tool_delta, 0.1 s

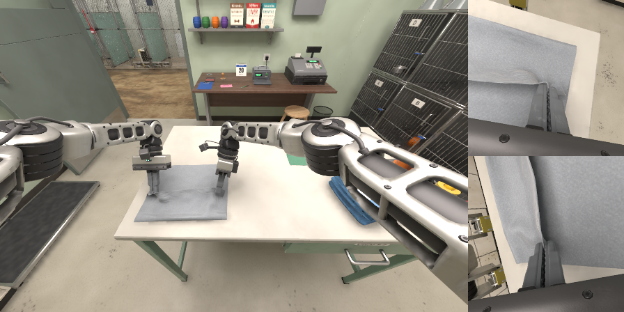R -54 459 322, -24 85 -47, -2 48 88, 2. L -280 460 322, 1 80 -60, -100 0 -2, 2. Base. Head 0 43. Camera 1334, 0 68 73, 100 0 0

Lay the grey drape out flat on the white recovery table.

R500502500500500500498 L498500500500500500498 B500500500 E500499
